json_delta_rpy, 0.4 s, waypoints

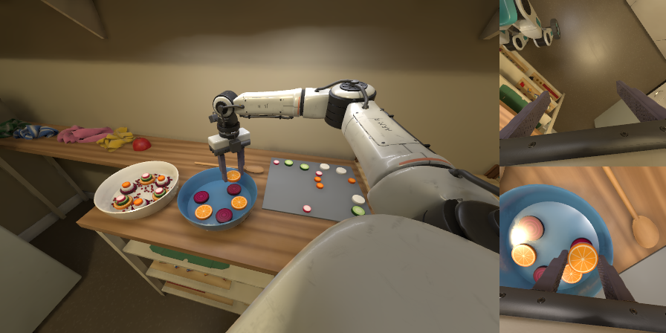R 522 -337 939, -1 0 -100, -17 -99 0, 57. L 305 447 1235, 0 0 -100, 0 100 0, 128. Base. Head -43 38. Camera 133 -59 1345, 58 -54 -61, -68 -73 0

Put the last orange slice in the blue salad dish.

{"right": {"position": {"x": 58.7, "y": 44.2, "z": -0.2}, "rotation": {"roll": 0.0, "pitch": -0.8, "yaw": -13.0}, "grip": 0.43}, "left": {"position": {"x": -0.2, "y": 0.1, "z": 0.0}, "rotation": {"roll": -0.1, "pitch": 0.0, "yaw": 0.0}}, "head": {"pan": 0.1, "tilt": 0.0}}
